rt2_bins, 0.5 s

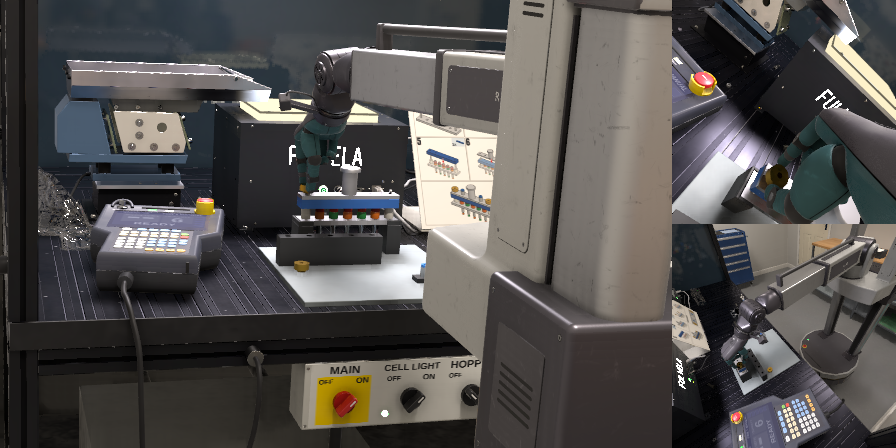R 855 144 132, 0 0 -100, 100 0 0, 7, tips 15 29 122, 16 66 123, 6 35 81, -9 30 75, -17 32 65. Base. Camera -930 640 509, 93 -29 -23, -28 -96 6

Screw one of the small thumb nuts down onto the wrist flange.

0 128 128 128 128 128 128 255 115 134 128 141 122 128 128 128 128 128 128 128 128 128 128 128 128 128
